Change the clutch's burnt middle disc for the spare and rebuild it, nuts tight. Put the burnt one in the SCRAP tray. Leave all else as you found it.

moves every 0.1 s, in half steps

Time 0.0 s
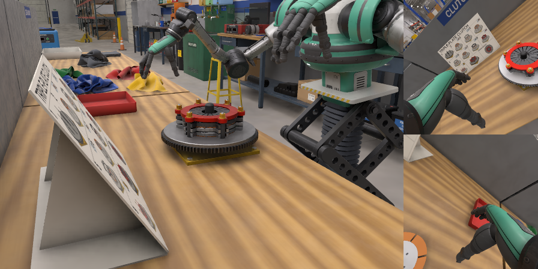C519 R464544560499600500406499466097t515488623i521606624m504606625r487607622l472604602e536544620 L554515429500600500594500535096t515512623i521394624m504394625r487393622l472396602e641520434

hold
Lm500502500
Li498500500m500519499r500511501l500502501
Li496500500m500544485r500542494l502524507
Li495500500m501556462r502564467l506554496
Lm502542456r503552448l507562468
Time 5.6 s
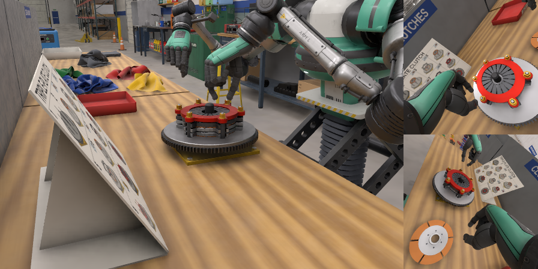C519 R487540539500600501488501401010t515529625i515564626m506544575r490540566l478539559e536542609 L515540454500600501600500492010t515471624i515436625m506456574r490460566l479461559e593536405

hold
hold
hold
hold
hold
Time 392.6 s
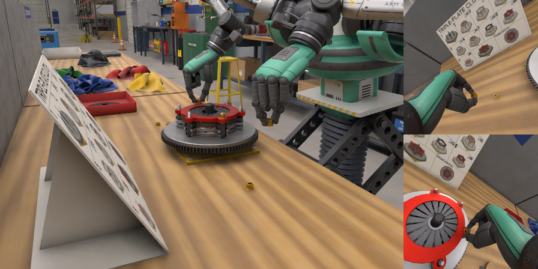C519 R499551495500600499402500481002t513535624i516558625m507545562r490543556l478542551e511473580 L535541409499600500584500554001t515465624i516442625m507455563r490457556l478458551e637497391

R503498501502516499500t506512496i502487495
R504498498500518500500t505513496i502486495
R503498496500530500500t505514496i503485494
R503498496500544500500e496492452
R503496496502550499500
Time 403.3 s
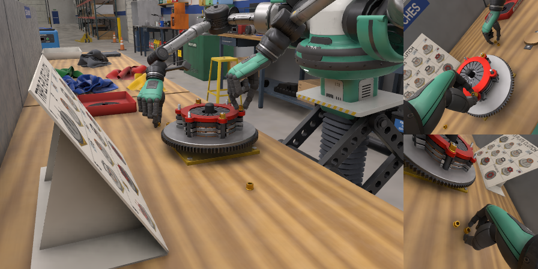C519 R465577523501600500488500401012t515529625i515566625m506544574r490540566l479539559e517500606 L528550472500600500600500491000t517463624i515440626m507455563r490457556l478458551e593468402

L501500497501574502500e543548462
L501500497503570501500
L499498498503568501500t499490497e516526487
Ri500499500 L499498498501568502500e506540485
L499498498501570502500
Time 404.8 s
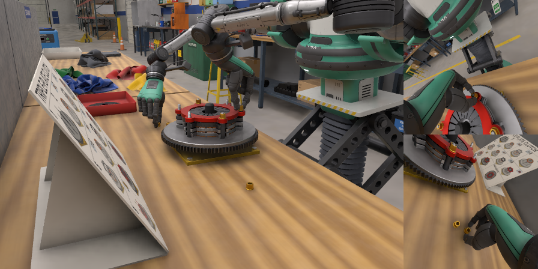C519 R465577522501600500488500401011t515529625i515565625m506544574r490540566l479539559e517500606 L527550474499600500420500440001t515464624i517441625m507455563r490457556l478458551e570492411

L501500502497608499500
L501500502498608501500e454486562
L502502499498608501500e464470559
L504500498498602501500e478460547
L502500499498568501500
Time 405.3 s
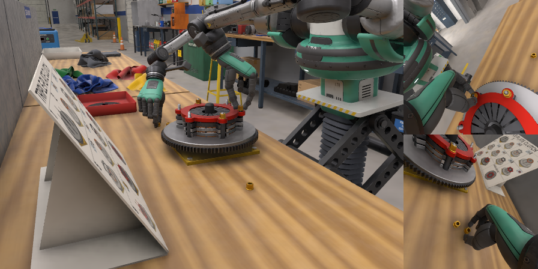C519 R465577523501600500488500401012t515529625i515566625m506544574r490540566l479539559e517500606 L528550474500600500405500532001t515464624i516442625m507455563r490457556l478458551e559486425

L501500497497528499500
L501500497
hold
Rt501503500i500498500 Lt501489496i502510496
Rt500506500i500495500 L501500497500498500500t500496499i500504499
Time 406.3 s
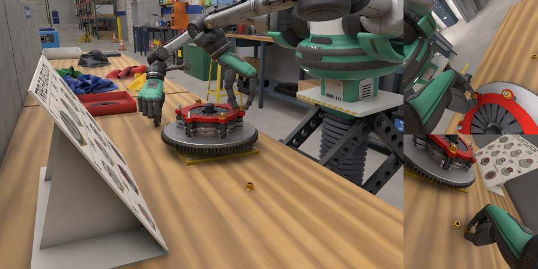C519 R465577523501600500488500401002t515535625i516560626m506544574r490540566l479539559e517500606 L527550474499600499401499514006t515468625i516439625m507455563r490457556l478458551e559486425

Rt501509497i502491497m500500498r500500498l500500499 L499500498502396499500t500503500m500500501r500500501e532510450
Rt501514494i502486494m500500497r500500497l501500497 L499500498502392499500m500500502r500501501l500501501
Ri502486494 L500498500502392499500m500501503r500501502l500501502e554502436
Rt501516495i502485495m500500497r500500497l501501497 L502498499502392499500m500501505r500501504l500501503e563494436
Rm500500497r500500497l501501497 L502498499502392499500m499501507l501502504
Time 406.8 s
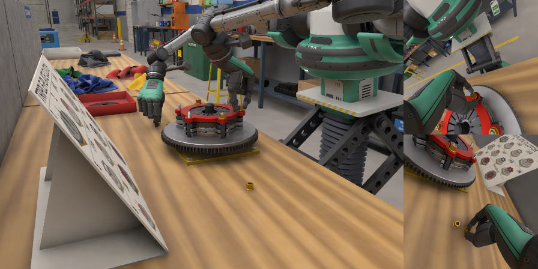C519 R465577523501600500488500401000t515536624i516559625m506544571r490540562l479539556e517500606 L527551473500600499433500426009t515470625i516437625m507456567r490459559l478460553e571487410

Rt502515495m500500497 L501498497503392501500r500501506l501501505e582490437
Rm500500497r500500497l500500498 L503498496501392502500m499499503r500501505
L503496496502394499500i499500500m500500502r500501505l500500503e581476456
R500492500m500500497r500501497l500500498 L502496499503396501500i499500500m500500502r500500502
R500486500 L502498499501400502500r500500501l500500502e566452484
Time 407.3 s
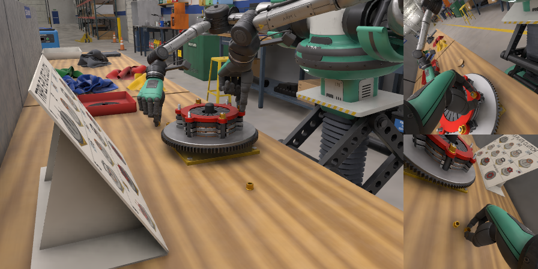C519 R465576523501600500488500401000t515536624i516559626m506544567r491540558l479540553e517500606 L528551472501600499523499403009t515470625i515436625m506456573r490460565l478461558e591482398

R500482500m500500497l500501498 L503498501501412502500m500500502l501500501
R500484500m500500497r499501499 L501496502501424502500
R500486500 L501498502503432501500e517412534
R500486500 L503498501502438499500e506414545
R500486500r500501499l500501500 L504498500501444497500e503448530
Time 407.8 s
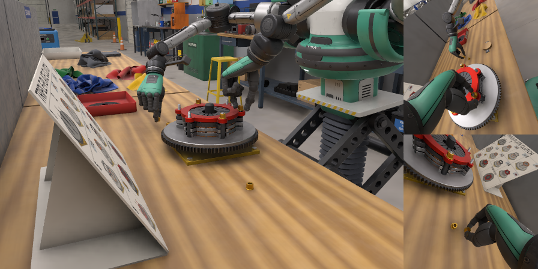C519 R465572523501600500488500401000t515536624i516559626m506545563r490542557l479541551e517498607 L528551472500600500578500438009t515470625i515436625m506456574r490460565l479461559e599463403

R500488500 L505500502499446498500r500500501e499496503
L503502501499434498500e489538481
L500502500499416498500e469554481
L499500498499406498500
L497498499497400499500e426492541
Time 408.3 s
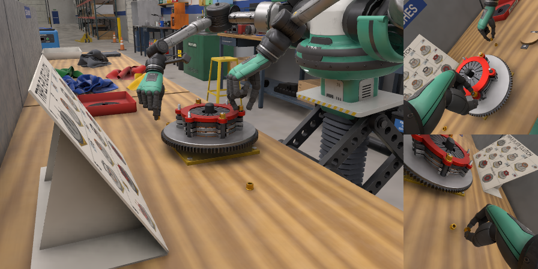C519 R465571522500600500488500401000t515536624i516559626m506545563r490542556l478542551e518498607 L528551472501600501600499504010t515470625i515436625m506456574r490460566l479461559e593468403

L498500501497398499500i500502500
L497500504497396499500i500501500e410480577
L499500503497394499500
R500498500 L499500503496392497500e422496582
L500500504498392496500e434500580
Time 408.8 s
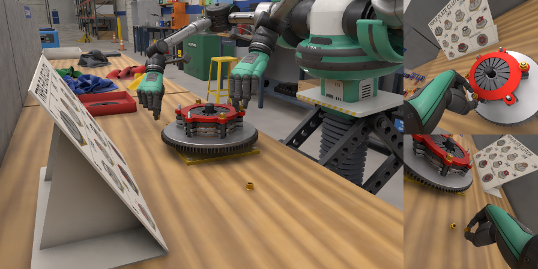C519 R465571523501600500488500401000t515536624i516559626m506545563r490542556l478542551e518498607 L527550473499600501554500584009t515470625i515437625m506456574r490460566l479461559e572465421

L500500504498392496500e447502573
L502500504499392498500
L504500503499394498500
L503500501499426498500
hold
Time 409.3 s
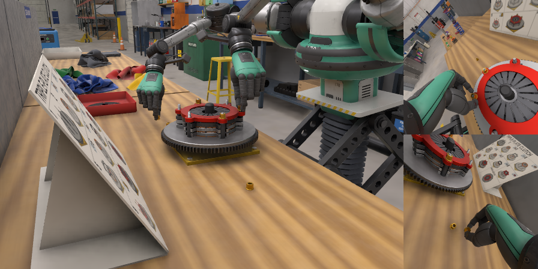C519 R465571523501600500488500401000t515536624i516559626m506545563r490542556l478542551e518498607 L528550473499600500476500597009t515470625i515437625m506456574r490460566l479461559e561468433

L501500502501494497500
hold
hold
R500470500 L502500499500502500500t500498500i500502500
R500438500 Lt500494500i501505500
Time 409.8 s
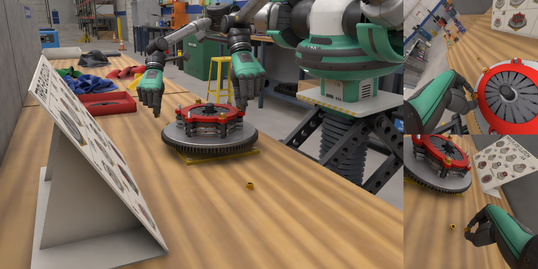C519 R465567523501600500488500401000t515536624i516559626m506545563r490542556l478542551e518498607 L528551474500600500476500597008t515469625i515438626m506456574r490460566l479461559e561469433

R500410500 L502498499500504500500
R500398500 L501498502500506500500t500495500i501505500
R503394501500496500500i503484494m500501499r500501499e508470507 L501498502500514500500t499500500i500505500
R506402506500488500500e507472505 L502500499500528500500t500495498i500504498
R509438513500476500500e503484501 L501500497500560500500t500490496i501510496m500500498r500500497l500500498e519480485
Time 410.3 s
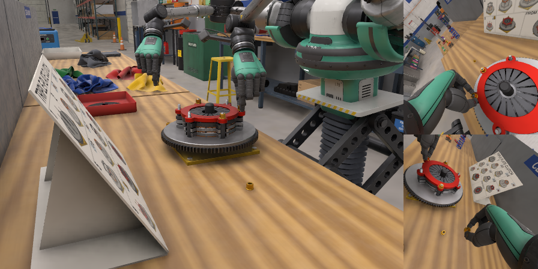C519 R466542523499600500494500400001t515536624i516559626m506545563r490543556l478542551e520491610 L528551473500600500493500600002t515466625i516442626m506456574r490460566l479461559e562468432

R512476518500468500500 L502500499501592502500t501484494i502514494m500500497
R513496520499464498500 L501498497501606502500r500500497l501500497
R515500519501462497500 L502498495500608500500m500500497r500500497e554480441
R517502518502460499500 L502498495500606500500m500500497r500500497l501499498
R516498521500462500500 L503498496503604501500i502513495m500500497r500500497l500500498e573498425
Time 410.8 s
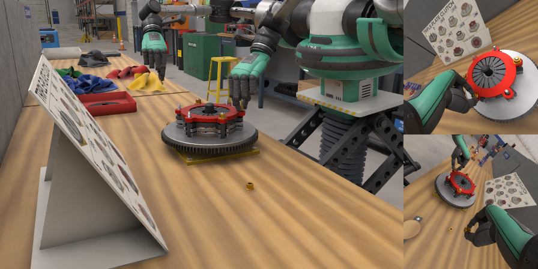C519 R470541529500600500528500404001t515536624i516559626m506546562r490543556l478542551e520491609 L528551473500600500577500563001t516465624i516442625m506456569r490460561l479460555e573463420

R516500521500462500500 L503498496503600501500
R517498518500462500500 L503498496503596501500t499486496m500500497r500500497l500500498e583516427
R515500519500462500500 L504498498503590501500
R516500521500462500500 L504496498504584503500
R516500521502462499500 L502498499504578503500t498489496m500500497r500499498l500499498e560544451
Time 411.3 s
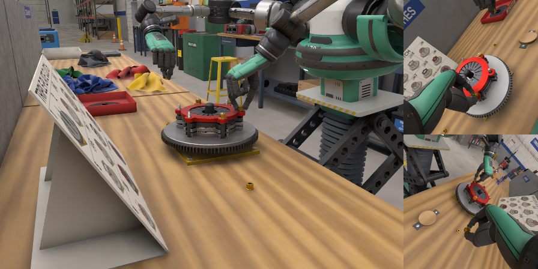C519 R474541535500600500559500420001t515536624i516559626m506546562r490543556l478542551e518492607 L528551472500600500599500485000t517463624i515440626m506456566r490460558l479460553e593467403

R518498520502462499500 L502498499501574502500e544552460
R518498520500464500500 L502498499501572502500
R515498519500466500500 L501498497503570501500m500499498r499499499l500499499e521540479
R514498517500470500500 L499496498503570501500
R512498514502472499500 L499496498503572501500
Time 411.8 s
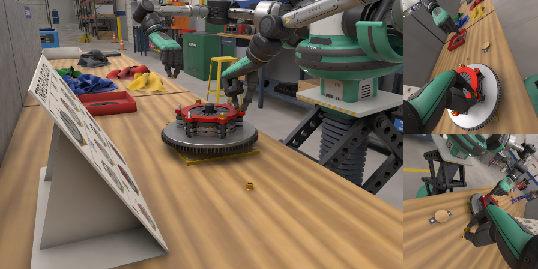C519 R477541540500600500581500442001t515536624i516559626m506546562r490543556l478542551e517493606 L527551472500600499568499427000t516463624i515440626m507455563r490459556l478458551e600478396

R511500512502476499500e495490491 L500498500503576501500i503517494r500498499
R509500511500482500500e497490495 L498498501502580499500
R507498508500486500500t503515495e498496496 L498498501502588499500
R506500506500490500500e499500498 L499498503502594499500
R504500503502494499500e499502498 L499498503501600497500
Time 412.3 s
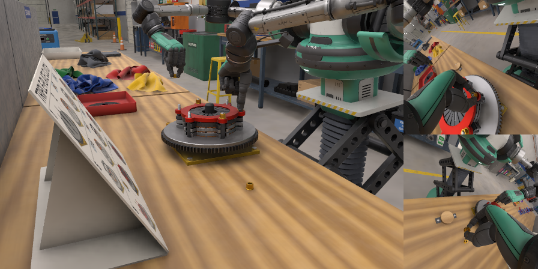C519 R479541542500600500589500454001t516536624i516559626m506546562r490543556l478542551e517491604 L527551473500600500495500400001t515463624i516440626m507455563r490457556l478458551e590488397

L499498503499602498500
L502500504500606500500e419516552
L502498504500608500500
L502498504500608500500e427502566
L502500504500608500500e436490567
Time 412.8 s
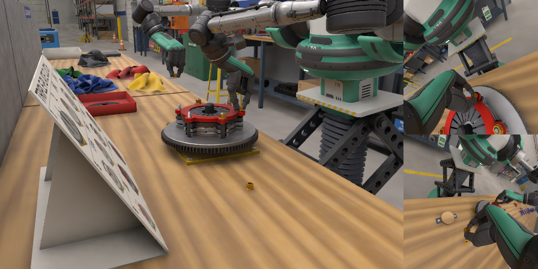C519 R479541542500600501589500455001t516536624i516559626m506546562r490543556l478542551e516492604 L527551474500600501414500449001t515464624i516441625m507455563r490457556l478458551e569492411

L501500502498608501500e445482567
L503498501498608501500
R500498500498500501500 L502498499498608501500e466468558
L504500498498602501500e478460547
L502498499496566502500
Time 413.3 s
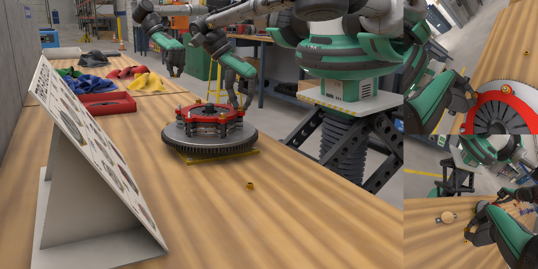C519 R479541542500600500589500455001t516536624i516559626m506546562r490543556l478542551e517491604 L528551474500600500408500540001t515465624i516442625m507455563r490457556l478458551e559486426

L501498497
hold
L501500497500500500500
hold
L500498500
Lt502490497i502511496
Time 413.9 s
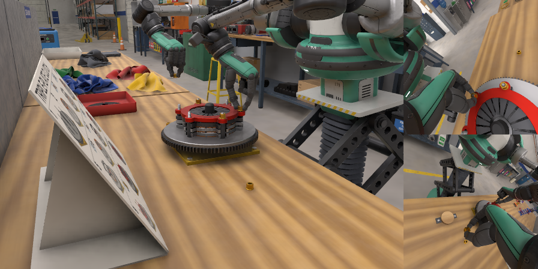C519 R479541542500600500589500455001t516536624i516559626m506546562r490543556l478542551e517492604 L528551474500600500410500544001t514465624i516442625m507455563r490457556l478458551e558485427

L500498500500498500500t501497499i501504499
L500498500500496500500t500501500i500499500
L500500500500486500500t500501500
L499500498500472500500t500502500i500498500
L499500498500440500500t500502500e512502480
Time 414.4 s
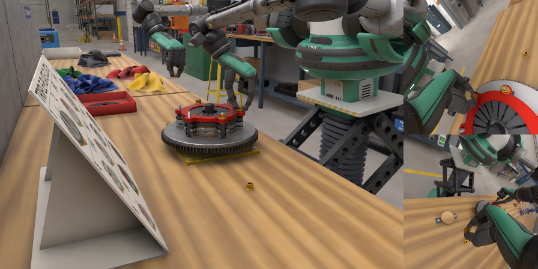C519 R479541542500600500589500455001t516536624i516559626m506546562r490543556l478542551e517492604 L528551474500600500404500529005t514467624i516439626m507455563r490457556l478458551e559486426

L500500500500410500500t500503500i499497500
L500498500500396500500e534508449
L501498497502392499500e543504442
L501498497502392499500m500502503r500502504l500501503
L502500499500392500500t501501500m500501503e563496436
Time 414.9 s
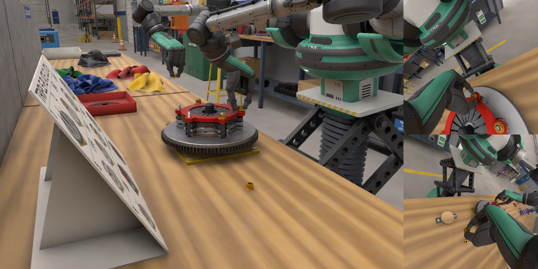C519 R479541542500600500589500455001t516536624i516559626m506546562r490543556l478542551e517492604 L527551473500600499421500439008t514469624i515437626m507456564r490458558l478459552e568487413

L502500499501392502500m500501508r500502507l501502506
L502498499503392501500m500500506l500501504e579486440
L503498496503394501500m500500504r500501504l500500503
Re500498500 L504496498503394501500m500500502r500500502l500500502e583476456
L504498498503396501500m500500502r500500502
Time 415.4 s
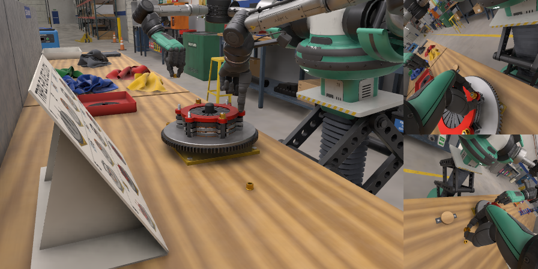C519 R479541542500600500589500454001t516536624i516559626m506546562r490543556l478542551e517491604 L528551473501600499507499400009t515470624i515436626m507457571r490460564l478460558e588483399

L502496499503402501500r500500502e565454485
L503496501501414502500m499500502l501500501
L503498501500424500500m499500502
L503498501500432500500e513408541
L503498501502442499500e504412548
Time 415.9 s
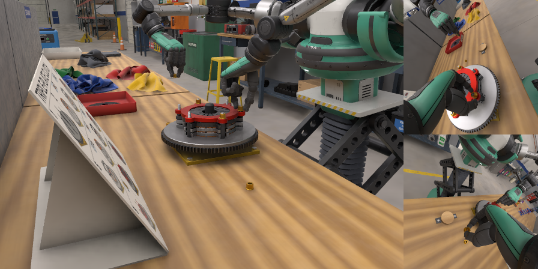C519 R479541542500600500589500455001t516536624i516559626m506546562r490543556l478542551e517491604 L528551472500600500572500431009t515470624i515436626m506457573r490460566l479460559e598466402

L504498500502448499500m500500501l500501501e501444536
L505500502501450497500e498492508
L503502501498438496500e490540478
L500502500497418499500e471556477
L498500496498406501500
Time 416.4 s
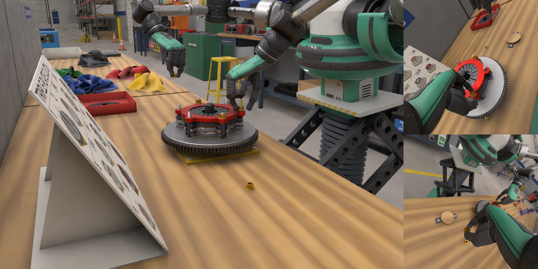C519 R479541542500600500589500455001t516536624i516559626m506546562r490543556l478542551e517491604 L528551472501600500599499484009t515470624i515435626m506457574r490460566l479461560e596466403

Rt501514495 L497500499498402501500
L499500503497398499500i500502499e414480563
L499500503497396499500
L497500504497394499500i499500500e415486581
L499500503498392496500i500499500
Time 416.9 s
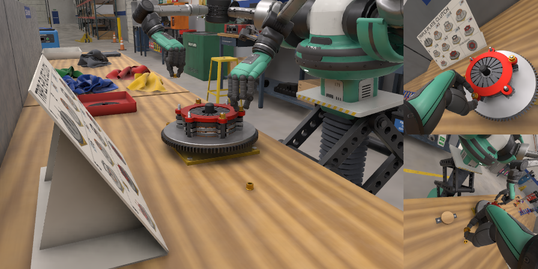C519 R479541542500600500589500455002t516536624i516558626m506546562r490543556l478542551e517491604 L527551473499600501571500570009t515470624i515436625m506457574r490460566l479461560e576464417

L499500503498392496500e431510574
L500500504499392498500
L503500505499392498500e456510561
L504500503498392496500
L501498502499422498500
